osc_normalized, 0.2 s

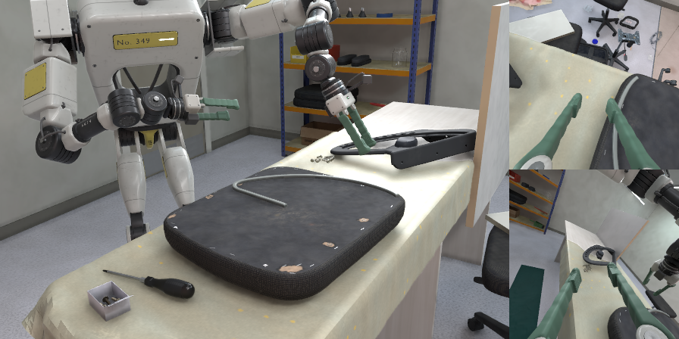R 418 202 224, -20 97 -17, 73 26 63, 55. L 731 505 158, 38 38 -84, 72 -69 1, 50. Camera 1885 -186 580, -90 28 -34, 31 95 -4

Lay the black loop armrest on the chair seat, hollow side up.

[-0.011, 0.086, -0.052, -0.020, 0.197, -0.034, 0.12, -0.153, 0.244, -0.042, -0.011, -0.033, 0.191, 0.19]
